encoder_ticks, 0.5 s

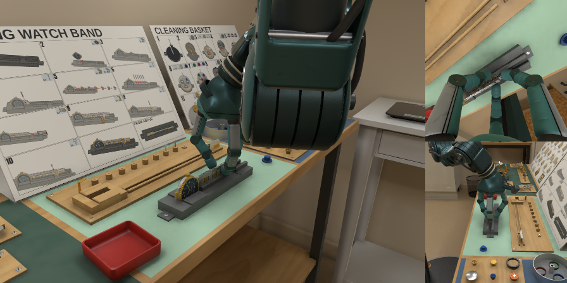R joints 79 12 95 40 -99 106, 220 -356 41, 0 0 -100, -100 -8 0, 21, tips 0 -19 153, 17 10 152, -16 9 152. Torso joints 779. Base. Camera 88 206 295, 25 -90 -35, -96 -28 3
2946,2188,3129,2504,922,3256,21,0,-19,153,17,10,152,-16,9,152,779,0,0,2048

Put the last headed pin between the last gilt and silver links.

2903,2229,3153,2491,923,3361,17,0,-17,152,15,8,151,-14,8,152,779,0,0,2048
